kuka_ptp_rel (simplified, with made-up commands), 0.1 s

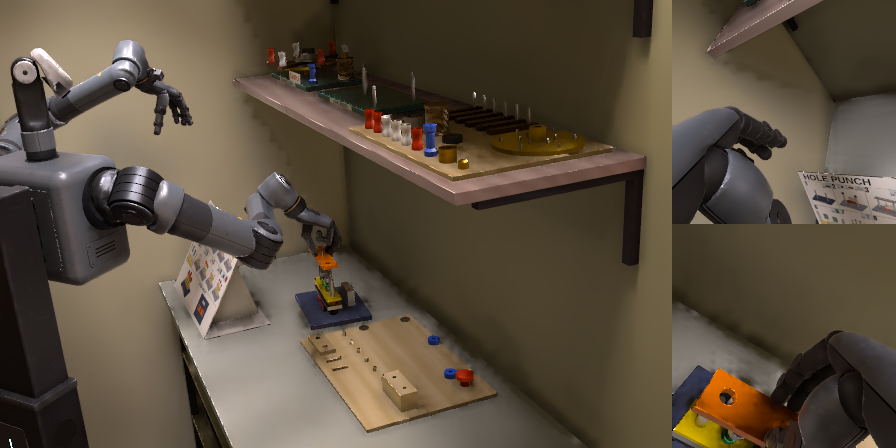R joints 41 37 -44 81 17 -89 89, 678 -274 997, 1 -1 -100, 64 -77 1, 22, tips 14 28 123, 25 64 124, 6 69 124, -13 42 57. L joints 82 58 -44 117 71 -102 69, 556 86 1357, 0 0 -100, -100 0 0, 96, tips 17 13 122, 29 -106 123, 6 -107 125, -18 -107 121. Torso joints 783. Base. Camera -1045 -1360 1779, 81 49 -33, 49 -87 -7

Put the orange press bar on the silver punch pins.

R: PTP_REL {A1 -0.05, A2 -0.17, A3 0.10, A4 -0.44, A5 -0.09, A6 0.21, A7 0.39}
R: GRIP(7.7)
L: PTP_REL {A1 0.07, A2 -0.06, A3 -0.02, A4 0.01, A5 0.00, A6 -0.06, A7 0.06}
